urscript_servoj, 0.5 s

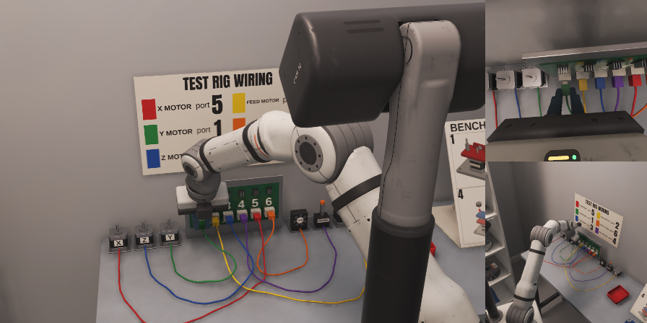R joints -47 39 80 -17 41 39, 571 485 918, 38 13 -91, 33 -94 1, 15. Torso joints 416. Camera -502 225 1597, 89 14 -43, 15 -99 -1
servoj([-0.8203, 0.6879, 1.3960, -0.2983, 0.7088, 0.6732])
rq_move(221)
set_torso([0.416])

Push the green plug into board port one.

servoj([-0.8071, 0.7289, 1.3258, -0.2812, 0.7345, 0.6423])
rq_move(255)
